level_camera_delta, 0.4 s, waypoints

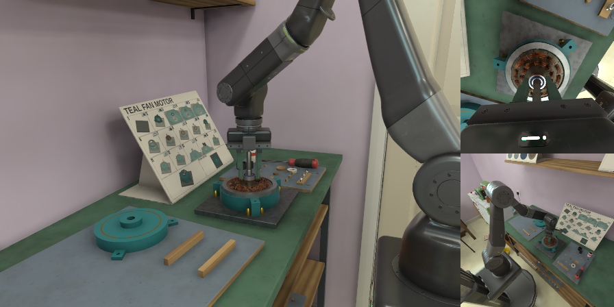R 42 314 876, -1 100 0, 100 1 -5, 34. Base. Camera 403, -1 28 96, 100 3 0

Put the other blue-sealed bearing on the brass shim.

R500507501500500500515 B500500500
